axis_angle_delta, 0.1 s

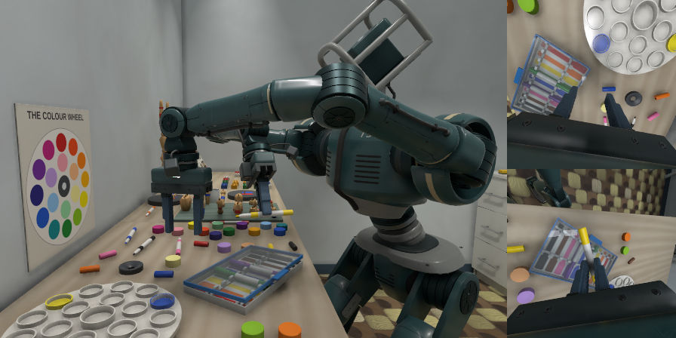R 346 -26 143, 12 48 -87, 23 84 50, 11. L 527 -44 127, -1 0 -100, 75 -66 -1, 51. Base. Camera 720 593 331, -48 -87 -13, -87 48 1

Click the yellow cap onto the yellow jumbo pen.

right position: 0.1 -0.3 0.4; gripper: 0.0
left position: 0.0 0.0 0.4; rotation: -0.24 -0.87 0.42 0.1
base: 0.0 0.0 0.0
